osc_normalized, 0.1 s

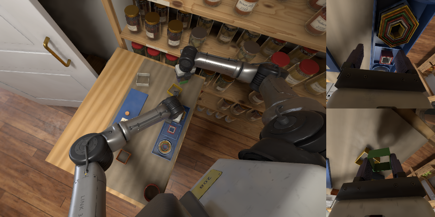R 433 -400 99, 0 0 -100, -43 -91 0, 47. L 309 -189 82, 0 0 -100, -91 -42 0, 79. Base. Camera 199 -35 795, 23 -21 -95, -67 -74 0

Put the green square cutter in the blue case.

[-0.073, 0.107, 0.000, -0.002, -0.005, 0.088, 0.28, 0.009, 0.134, 0.001, 0.003, 0.003, -0.012, -0.53, 0.000, 0.000, 0.000]
